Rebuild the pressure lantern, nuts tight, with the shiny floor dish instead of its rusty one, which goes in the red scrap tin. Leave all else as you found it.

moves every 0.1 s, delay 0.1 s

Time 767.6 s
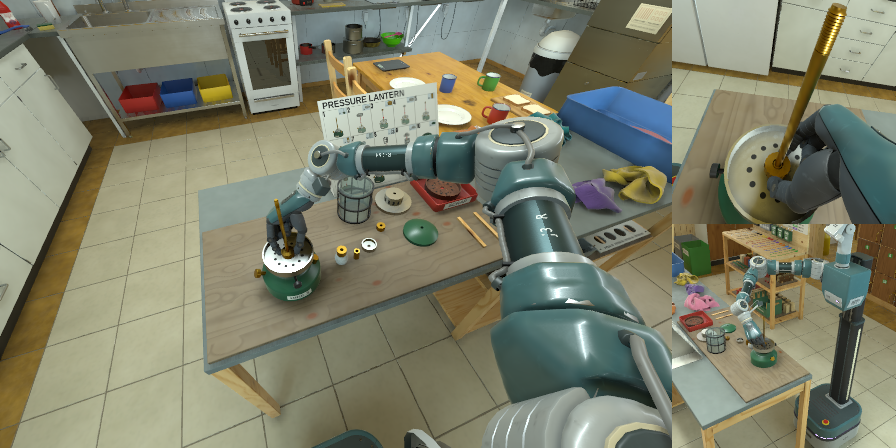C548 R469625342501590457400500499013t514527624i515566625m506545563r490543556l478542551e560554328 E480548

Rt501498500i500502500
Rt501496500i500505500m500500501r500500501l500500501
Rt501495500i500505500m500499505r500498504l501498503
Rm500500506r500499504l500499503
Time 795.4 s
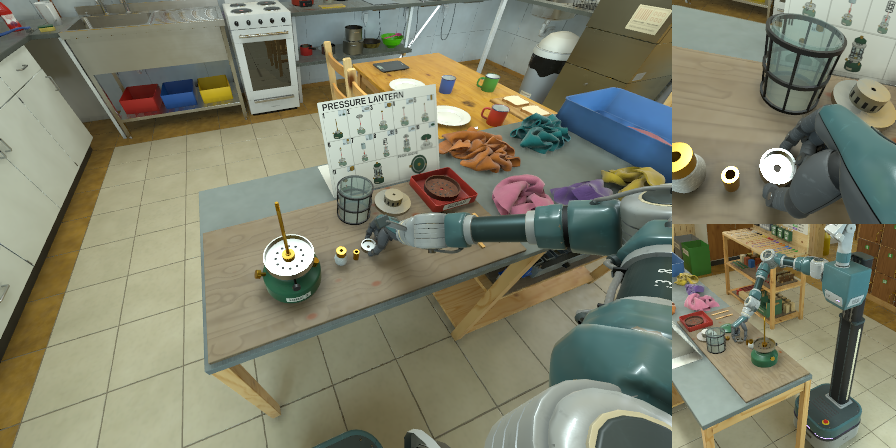C548 R520649365458591496491500600024t516519624i516574625m506543574r490541565l479540559e599560303 E480548

Rt501524494i502480495m500500497r500500497l501501498
Rt501525494m500500497l501501498
R499500500m500500497r500500497l501501498
R499491500m500500497l500500498
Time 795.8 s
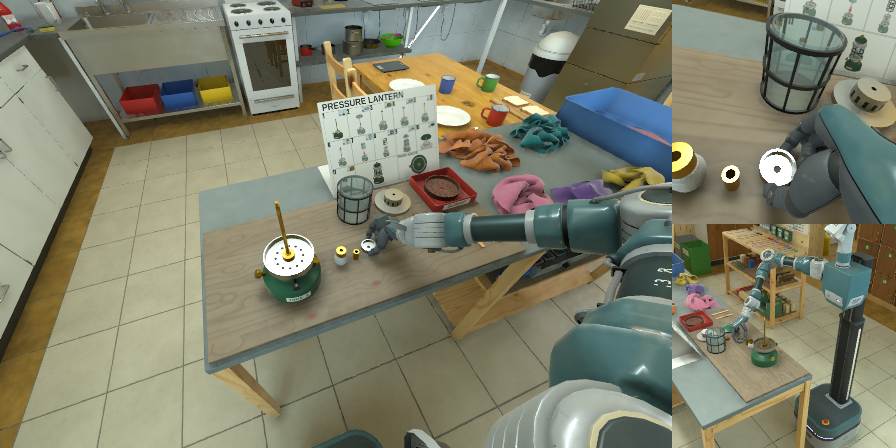C548 R520649365458591495491501600022t516520624i515570625m506544569r490541561l479540556e599560303 E480548

R498479499m500500497r500501497l500500498e508496491
R494465496t501520495i503482495m500500497l500500498e511495487
R488456491500498500500t501513498i502489498m500500497r500501497l500501498e510493488
R478449486500497500500t501511498i502491498m500501498l500501498e507489493
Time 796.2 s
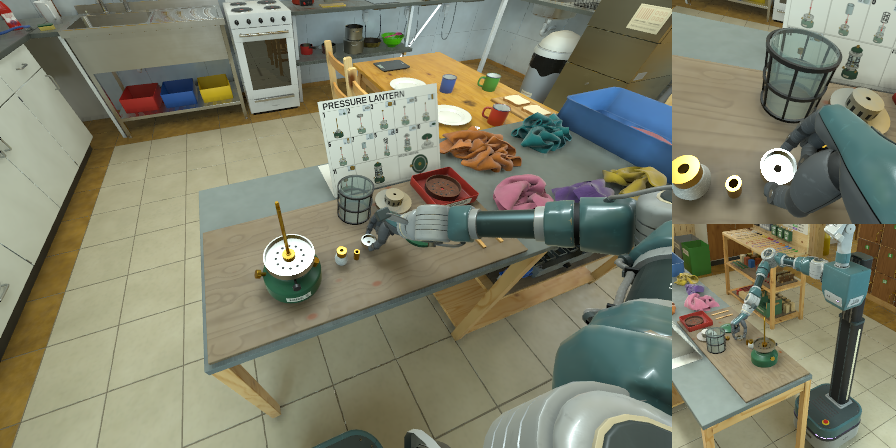C548 R520644365458591496491500600021t515521624i514571625m506544566r490541559l479541553e602558299 E480548

R470448482500496500500t501513498i502489498r500501498
R466447480500495500500t501516497i502486497m500501499
R465446480500495500500t501518496i502483496r499502499
R465446479500495500500t501520495i502481495
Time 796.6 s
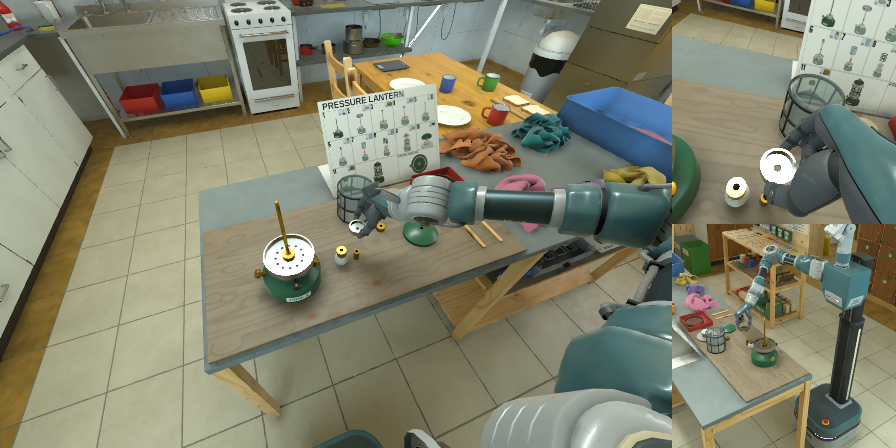C548 R509621359458591494486500599022t515521624i515572625m506545563r490542556l478542551e603554298 E480548

R466446479500495500500t502522494i503479494
R466446480500495500500t502523494i503478494e489480512
R466447480500496500500e486477514
R469452481500496500500e485478513
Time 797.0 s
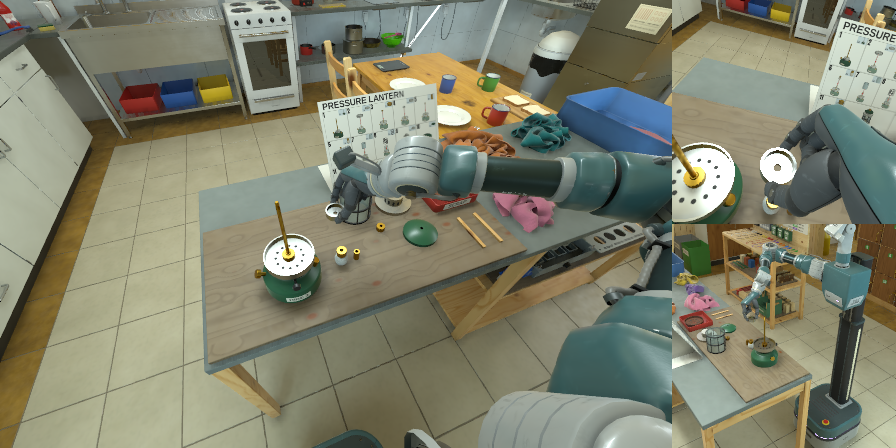C548 R496599351459591492479500598021t515522624i516572625m506545563r490543556l478542551e599548302 E480548

R473459484499496500500e486481511
R480469488
R487479492500498501500t503521495i502480495
R493489495t502513497i501487497
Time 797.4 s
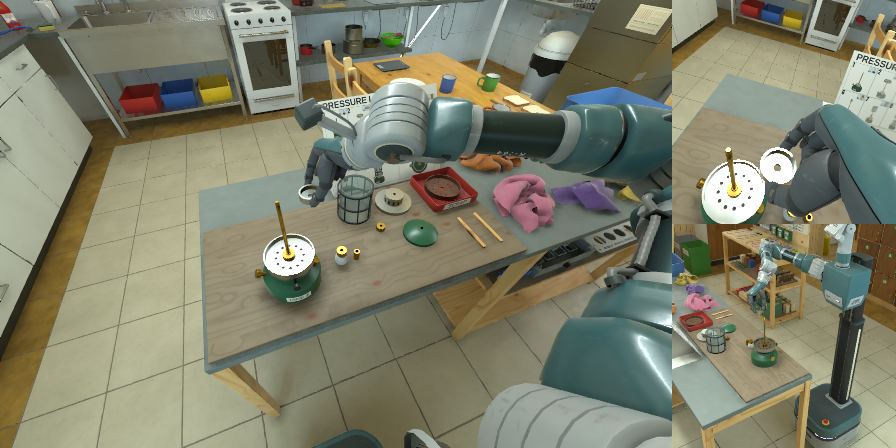C548 R485581344459591489475500597021t515522624i516572625m506545563r490543556l478542551e593539308 E480548

Rt502510498i501491498
hold
Ri501490498
hold
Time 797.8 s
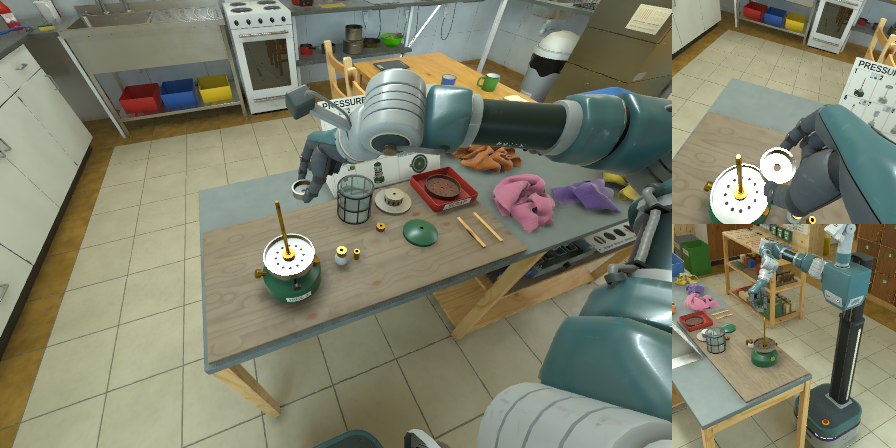C548 R483579343459590489474500596022t516521624i516573625m506545563r490543556l478542551e592538308 E480548

hold
R487500494
R474501491
R468501489500500499500
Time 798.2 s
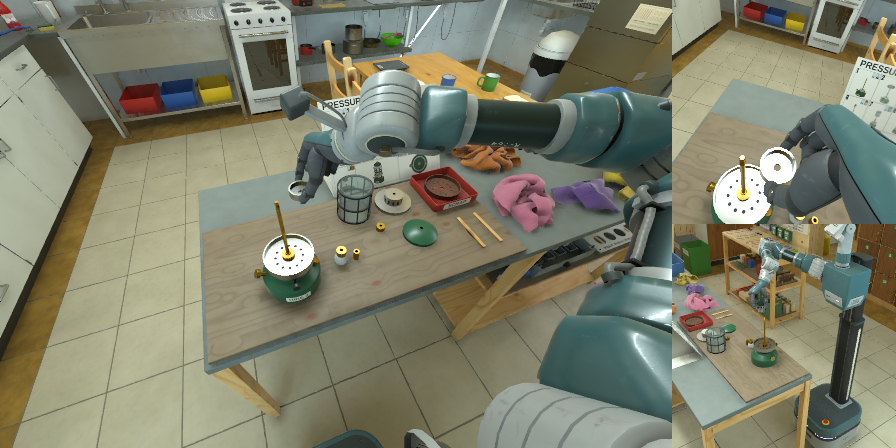C548 R480579342458590489474500596022t516521624i515573625m506545563r490543556l478542551e590538309 E480548

R472501491
R483502494
R493504498
R498506501
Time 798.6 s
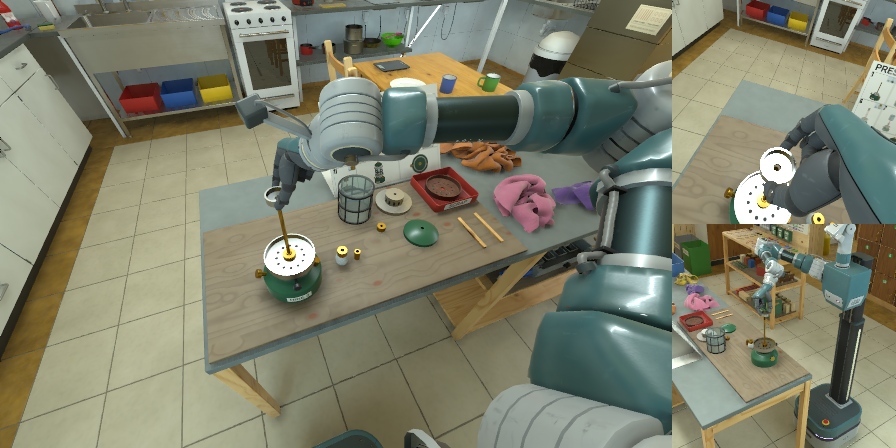C548 R472580339459591489474501597022t516521624i515573625m506545563r490543556l478542551e581535315 E480548

R499507501
R498506500
R499504498e501499499
hold
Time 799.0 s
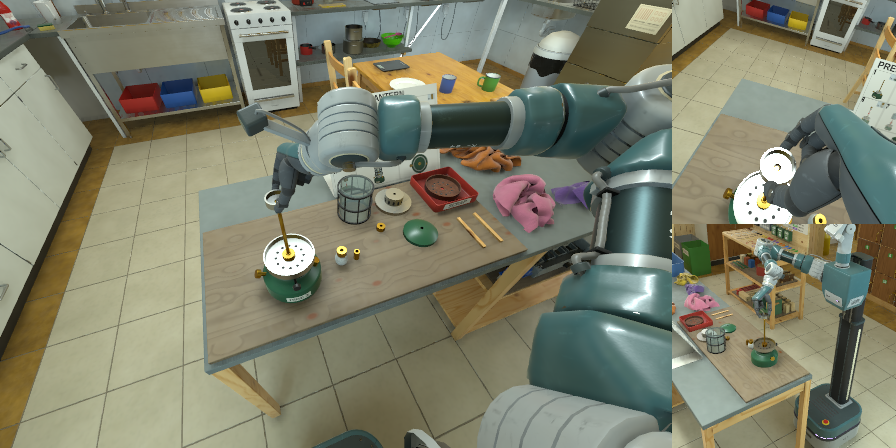C548 R471583340459591489474500597022t516521624i515573625m506545563r490543556l478542551e580536316 E480548

hold
hold
hold
R499511499
R499524499
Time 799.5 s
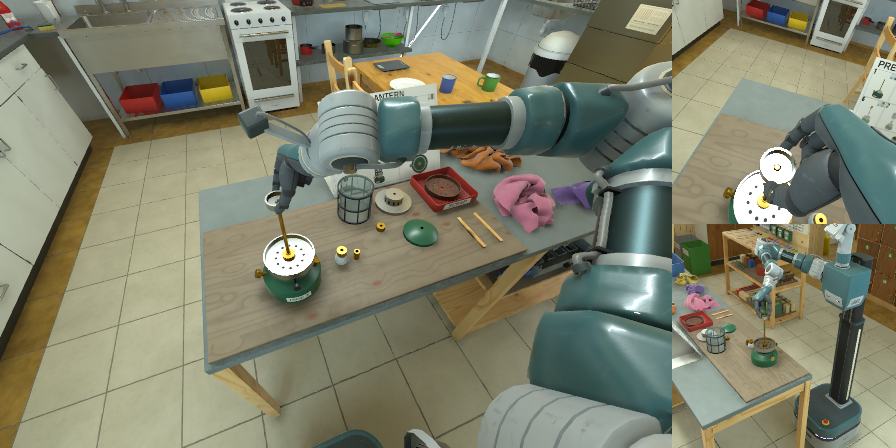C548 R471583340459591489474500597022t516521624i515573625m506545563r490543556l478542551e581535316 E480548

R499539498
R500546499
R500550498
R500549498e497522505
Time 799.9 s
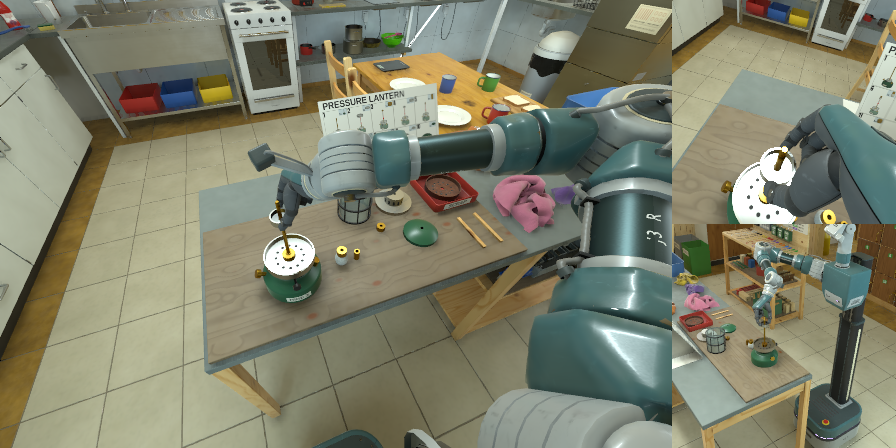C548 R471597340459591488474501596022t516521624i515573625m506545563r490543556l478542551e580542318 E480548

R499544498
R499538499
R500528499
R500519498t500508499i501492499
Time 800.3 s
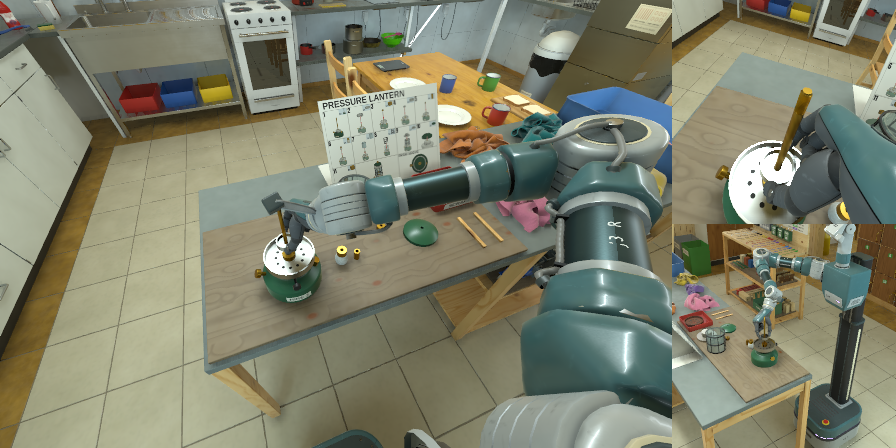C548 R471615340459591488474501596022t516521624i515573625m506545563r490543556l478542551e578551320 E480548

R500511498t500503500i500497500
R499507499t500499500i500501500
R499503500t500499500i500501500
Rt500498500i500502500
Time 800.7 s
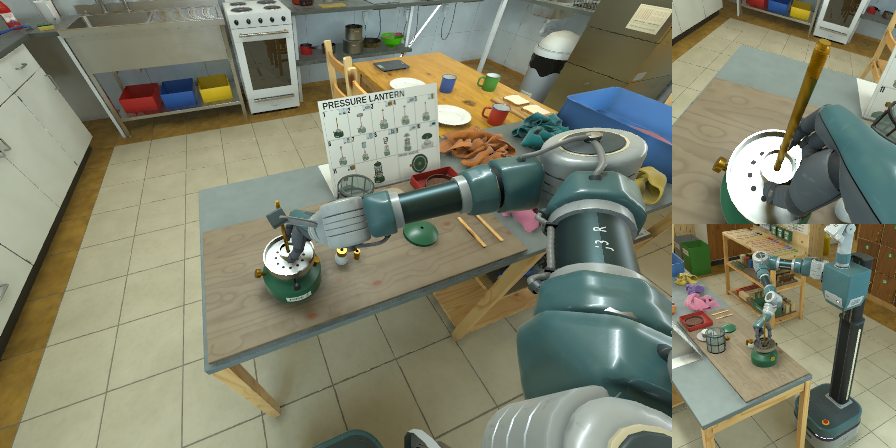C548 R471621340459590488474500597024t516521625i515574626m506545563r490543556l478542551e577554321 E480548

Rt500498500i500502500
Rt500493500i500506500m500500502r500499501l500499501
Rm500499506r500499502l500500503
R504495500m500498507r500498506l500499503
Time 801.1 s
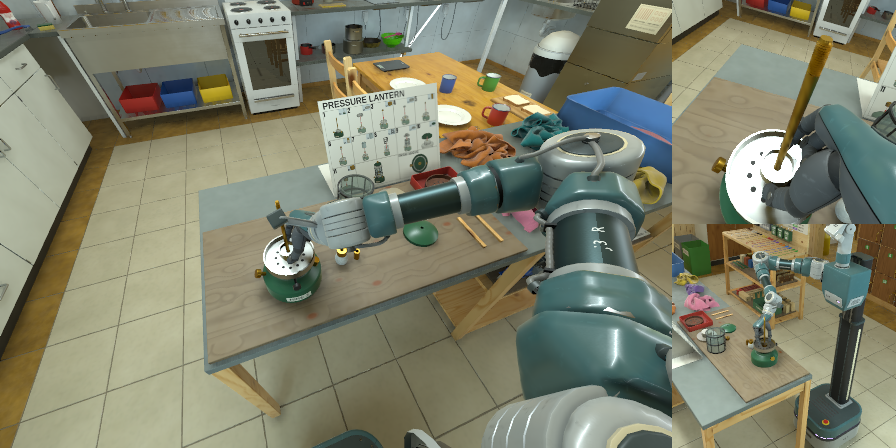C548 R471621340459591489474500597028t516517624i515577625m506545563r490543556l478542551e577554321 E480548

R512487502t500502500i500499500m500499509r500498509l501498506
R522483506t500507500i500493500l501498506
R529483509i500489500e528489480
R535496512500501500500t499505500i499495500r500500502e531494477
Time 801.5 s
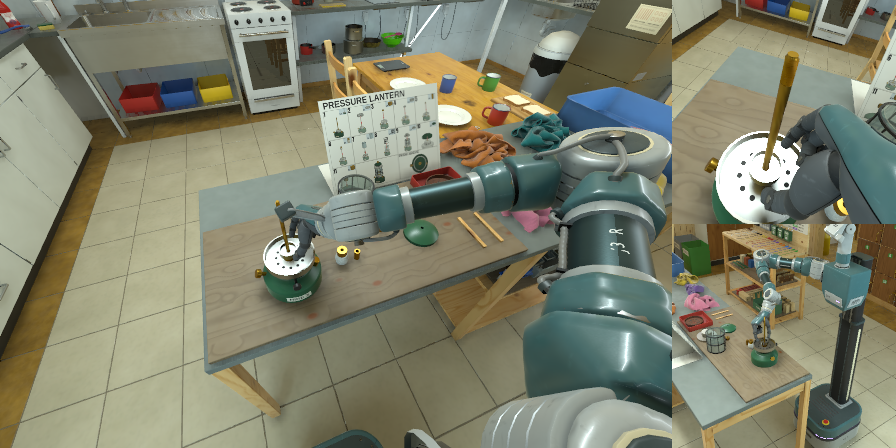C548 R476618342459591489474500597030t516516625i515578626m506543573r490540564l478539557e583552317 E480548

R540514515500503500500t500504500i500495500m500500501e530502476
R544531517500504500500t500504500
R547538518500504500500t500501500i500499500
R545538516500503499500t500506499i500493499m500500499r500500499
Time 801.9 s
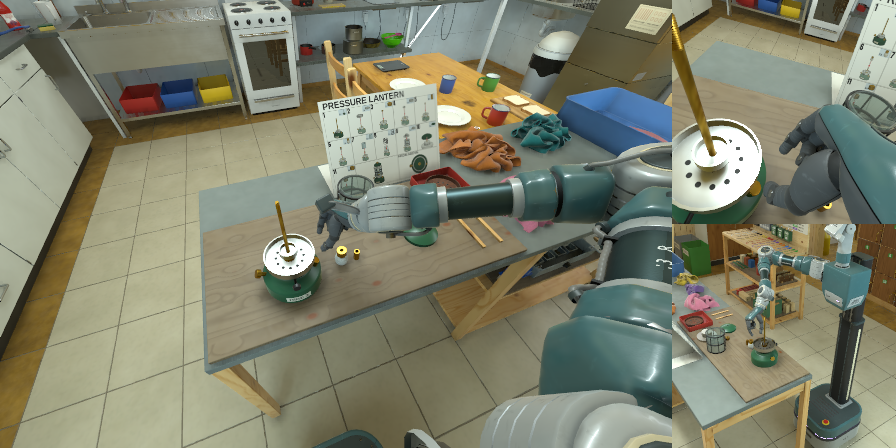C548 R489620347459590490476500597021t515521625i515571626m506543574r490540566l479539559e594553308 E480548

R540535514501503499500t500502500i500499500m500501500r501500500
R530527511501503500500t500507499i501493499m500500499r500500499
R521519507500502500500t500499500i500502500m500500501r500500501
R512510504
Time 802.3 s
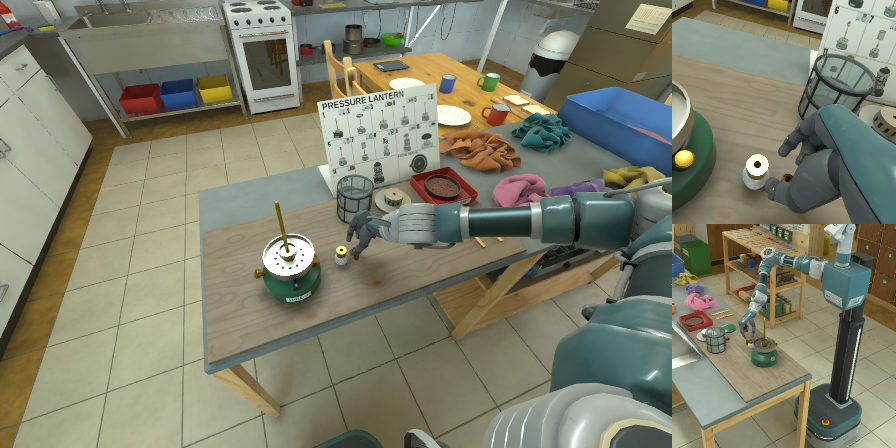C548 R508636355458591492481500598015t515526624i516567625m506543574r490540566l479539559e600558301 E480548

R505504501
hold
hold
R499507499r500500499
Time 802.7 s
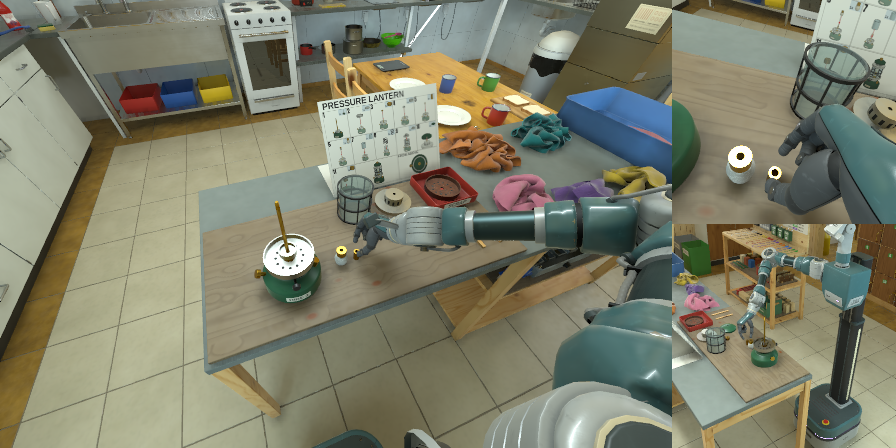C548 R511639356458591492482500598017t515524624i516569625m506543574r490540567l479539559e601558300 E480548

R498514500t500502500i500498500
R498517499t500504500i500496500
R499514499
R500509498t500504500i500496500
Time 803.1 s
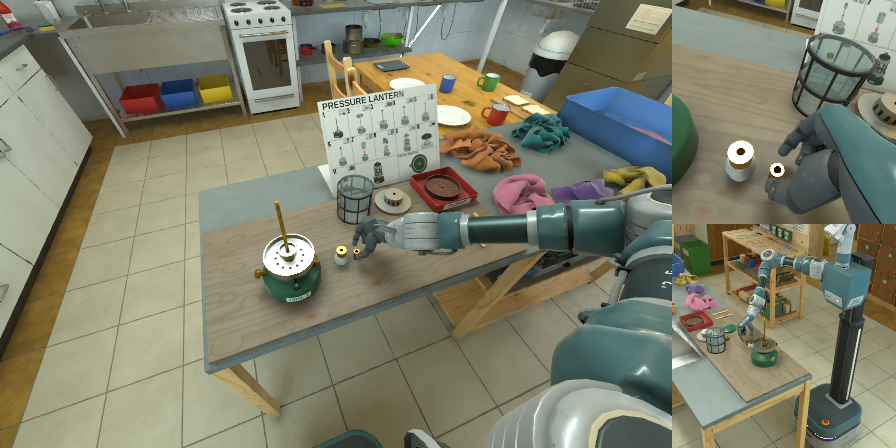C548 R511644356458591492482500598014t515526624i516567625m506543574r490540566l479539559e600560302 E480548

Rt500503500i500496500
Rt500503500i500496500
Rt500503500i500496500
Rt499503500i500495500
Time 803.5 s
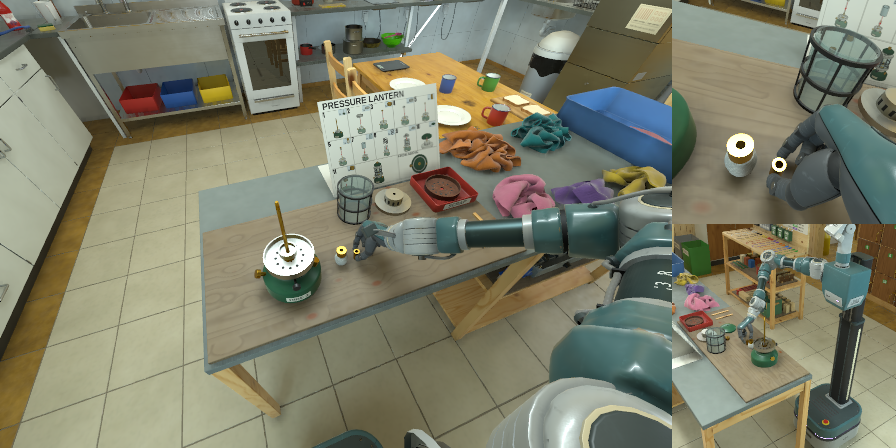C548 R511646356459591492482500598008t516530624i516562625m506543574r490540566l479539559e599561302 E480548

Rt499504500i500495500
Rt499499500i500498500
Rt501505498i501495498m500500499
R500499500t502510497i502491496m500500497r500500497l500500498
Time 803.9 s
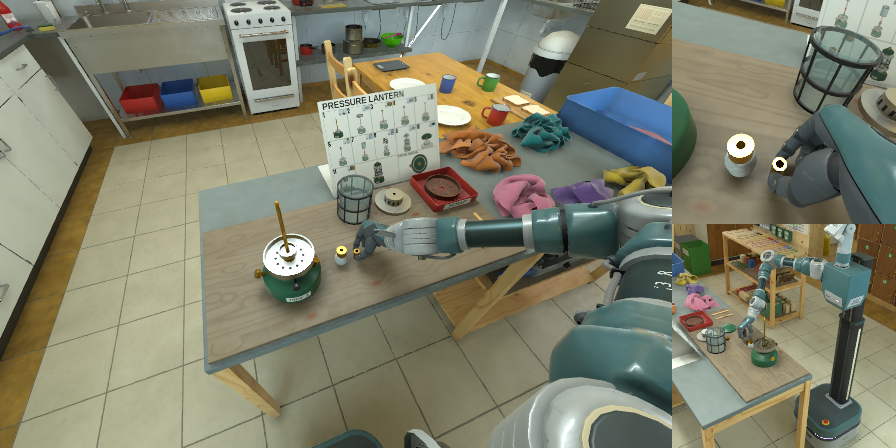C548 R511646356458591492482500598005t515532625i516559626m506543574r490540566l479539559e599561302 E480548

Rt502515495i502488495l501500497
R500499500t502514496m500500497r500500497
Rm500500497r500500497l501501498
Rm500500497r500500497l501500498
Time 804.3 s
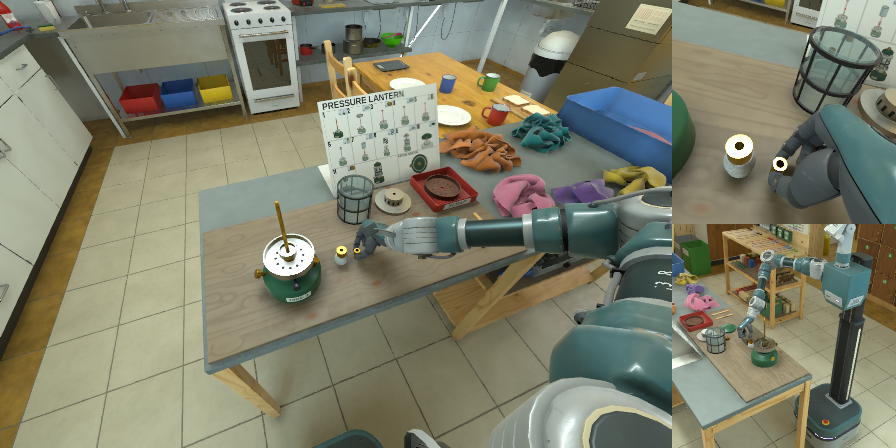C548 R511646357459591492482500598003t515533624i516558625m506543572r490540563l479539557e599561302 E480548

Rm500500497l500500498
R499492498m500500497r500500497l500500498
R499480498
R498466498m500500497r500501497l500501498
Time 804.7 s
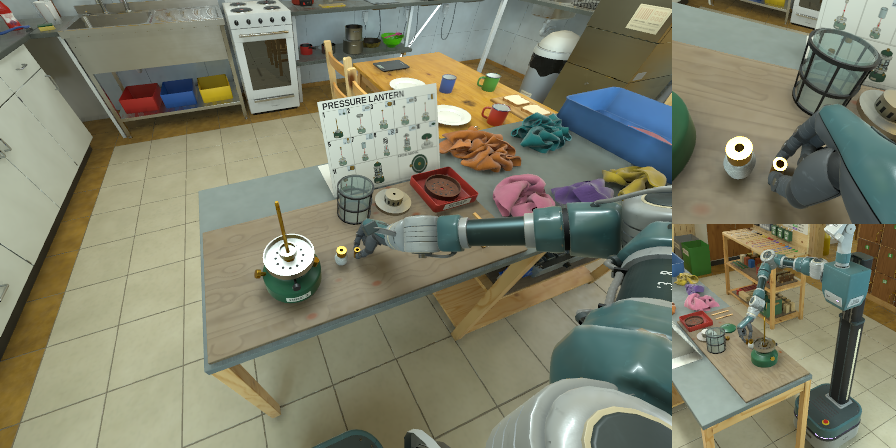C548 R511644356458591492482500598003t515533624i516558625m507544567r490540559l479540554e600561302 E480548

R496455497
R491448495m500500497l500501498
R486445493
R480443490500498500500m500501498r500501499l500501499
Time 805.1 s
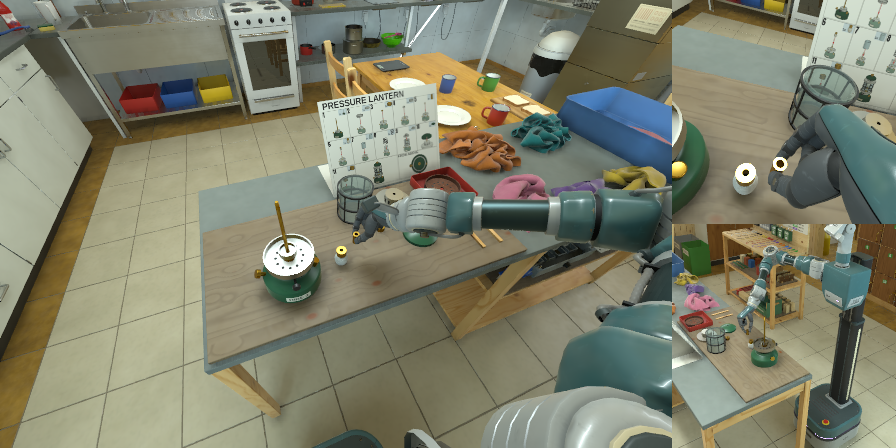C548 R509626356458591492482500598003t515533624i516558625m507544564r490541557l478541552e603556298 E480548

R473439487500497500500e496483504
R466436484500496500500e490479511
R462436482500496500500r499501499e486476515
R463440482500497500500
